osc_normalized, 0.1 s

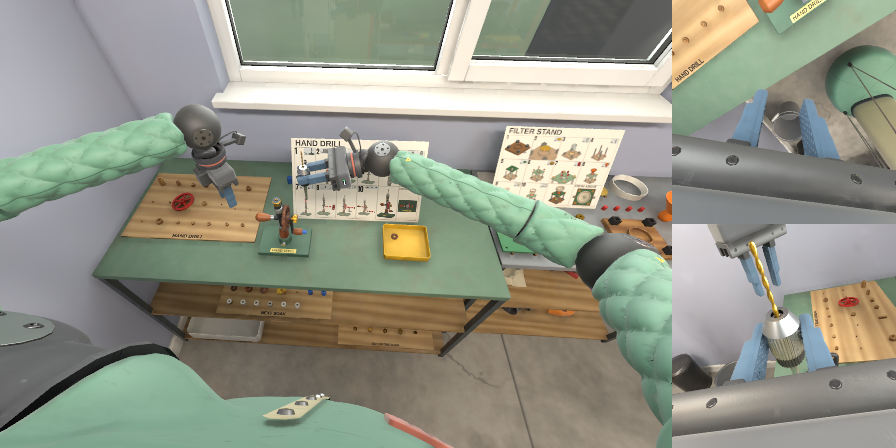R 663 250 373, -30 93 -20, 95 31 0, 32. L 570 426 335, 0 0 -100, -56 -83 0, 34. Base. Camera 138 25 896, 59 15 -79, 25 -97 0

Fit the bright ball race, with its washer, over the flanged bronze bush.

[0.017, 0.136, -0.015, 0.000, 0.000, 0.000, 1.00, -0.001, 0.000, 0.003, 0.000, 0.000, 0.000, 0.38, 0.000, 0.000, 0.000]
